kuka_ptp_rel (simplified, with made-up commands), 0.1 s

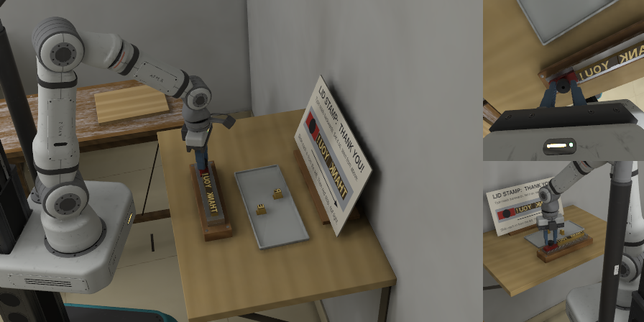R joints -33 6 127 0 47 -145, 377 203 79, 0 0 -100, -4 -100 0, 28. Torso joints 413. Camera 725 -1154 1242, -13 75 -64, 99 13 -5

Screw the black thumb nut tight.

GRIP(0.0)
